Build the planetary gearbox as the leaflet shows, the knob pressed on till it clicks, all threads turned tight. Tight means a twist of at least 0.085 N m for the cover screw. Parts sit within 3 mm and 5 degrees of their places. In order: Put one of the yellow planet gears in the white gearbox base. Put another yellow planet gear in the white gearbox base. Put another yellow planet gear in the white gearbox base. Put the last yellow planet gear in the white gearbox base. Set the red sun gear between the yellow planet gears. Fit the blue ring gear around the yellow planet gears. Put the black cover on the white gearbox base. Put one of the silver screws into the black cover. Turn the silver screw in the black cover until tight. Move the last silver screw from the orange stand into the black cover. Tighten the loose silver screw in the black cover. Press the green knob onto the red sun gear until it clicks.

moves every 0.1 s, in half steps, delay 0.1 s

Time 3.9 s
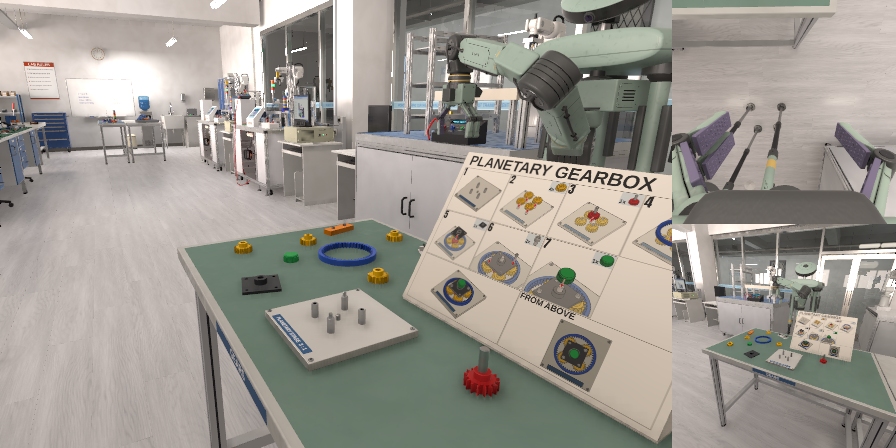C516 R591523575500600500454500589120e617488492

B505457526
B505456527
B506455527
B506454527
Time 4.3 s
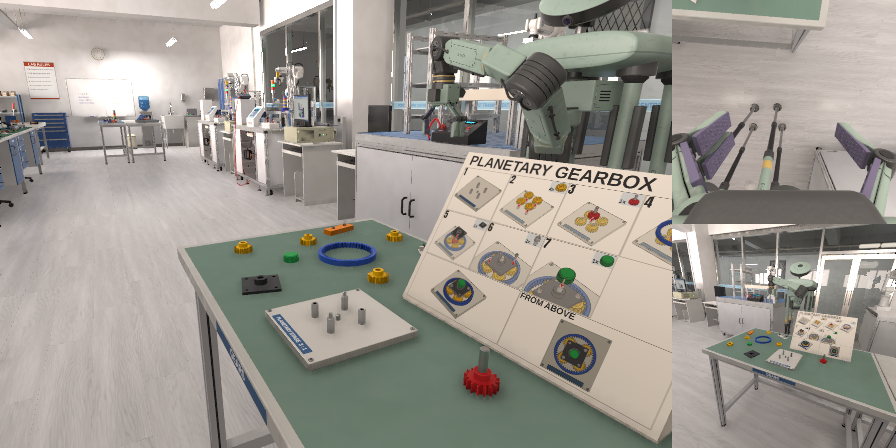C516 R581523580500600500447500585120e613488500

B506455527
B506454528
B506454529
B506454528
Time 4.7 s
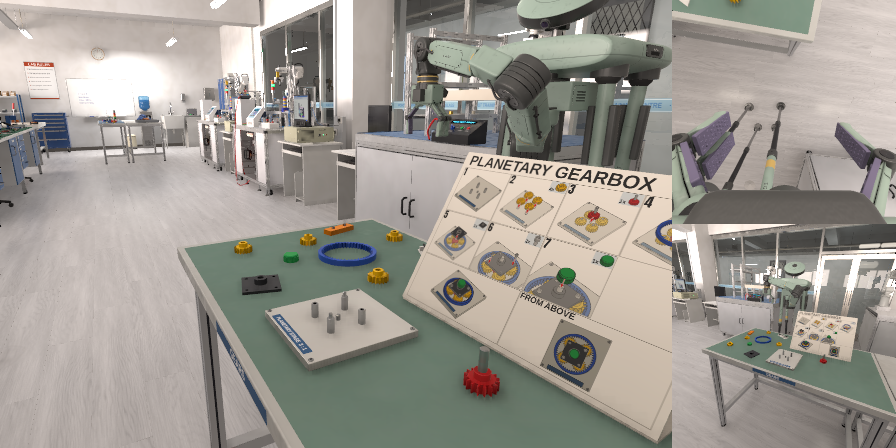C516 R570523585500600500440500580120e609488508

B506453528
B506452529
B505453529
B506453529
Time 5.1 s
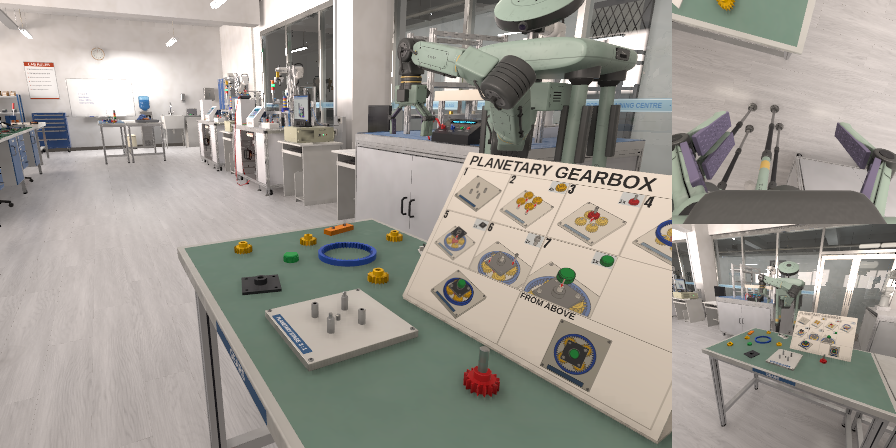C516 R558523589500600500433500575120e603488515

B506452529
B506451529
B506451529
B506452529
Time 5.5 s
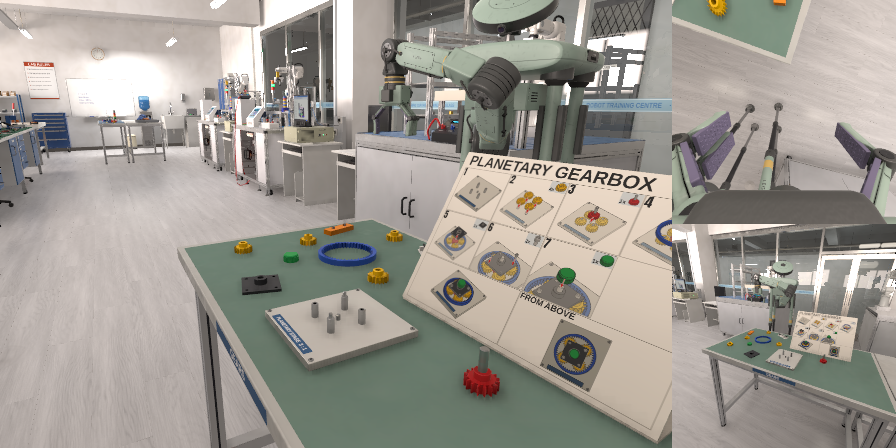C516 R547523592500600500427500569120e598488522

B506452529
B506453529
B506452529
B506453528
